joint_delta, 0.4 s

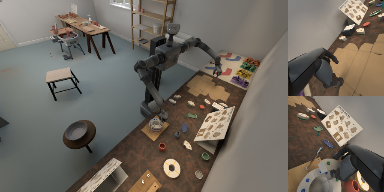R joints 49 102 -77 89 146 -38 -65, 485 -532 905, 0 1 -100, 84 55 1, 14, tips 16 26 123, 25 67 125, 6 45 63, -14 43 56. L joints 13 94 -32 86 126 -39 -47, 518 539 907, 3 -4 -100, -90 44 -5, 31, tips 16 -14 123, 26 -78 125, 6 -44 75, -13 -40 66. Torso joints 683. Base. Camera 787 -1113 1859, -48 50 -72, 69 72 4

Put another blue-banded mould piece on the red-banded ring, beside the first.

R529465432468547519428486t506523493i498476491m500500500r500500500 L499502501501501500500499t500500500i500500500m500500500r500500500 T499 B500500500
